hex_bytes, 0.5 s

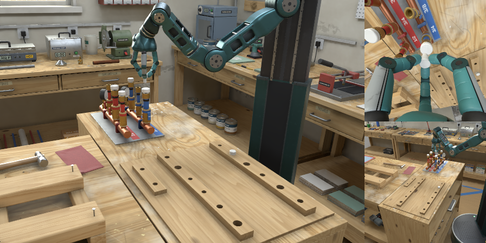R -136 341 1343, 0 100 0, 88 0 -47, 15, tips 0 -17 150, 14 8 151, -13 7 151. Base. Camera 594, 1 37 93, 100 -3 0

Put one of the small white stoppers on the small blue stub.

A3A4E781C8097FD9A2CCF8008008007FD80E80C800800800800800800
